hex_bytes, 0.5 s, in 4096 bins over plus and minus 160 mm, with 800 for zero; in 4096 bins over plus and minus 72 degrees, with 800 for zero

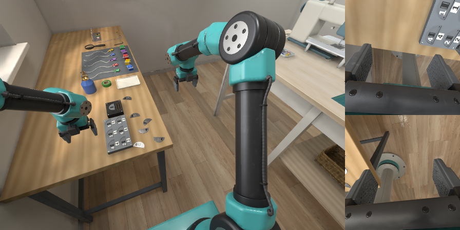R 70 529 698, 0 100 0, 93 0 36, 94. L -380 551 393, 0 100 0, 93 0 36, 94. Camera 700, 0 74 67, 100 0 0

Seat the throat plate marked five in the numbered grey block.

7ED76093F8018028568C38076BA75F800800800000
